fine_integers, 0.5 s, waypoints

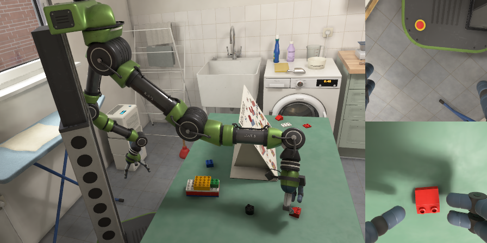R 553 -648 909, 10 -14 -99, 79 61 0, 46, tips 0 -32 130, 12 31 131, -12 31 130. L 104 219 614, 4 0 -100, -100 0 -4, 126, tips 0 75 145, 12 -74 147, -12 -74 147. Base. Camera 40 -1219 1627, 24 86 -44, 94 -32 -11
55265,-64762,90948,13159,26791,-1144,4594,0,-3221,12960,1151,3067,13054,-1152,3101,13046,10400,21913,61387,-22003,22090,-451,12610,0,7517,14544,1151,-7404,14656,-1152,-7404,14656,0,0,0

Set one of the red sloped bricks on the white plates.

55454,-64752,88536,13282,26749,-1152,4539,0,-3196,12933,1151,3082,13027,-1152,3077,13030,10408,21915,61383,-22001,22088,-453,12610,0,7519,14542,1151,-7410,14652,-1152,-7410,14652,-7,-16,-2
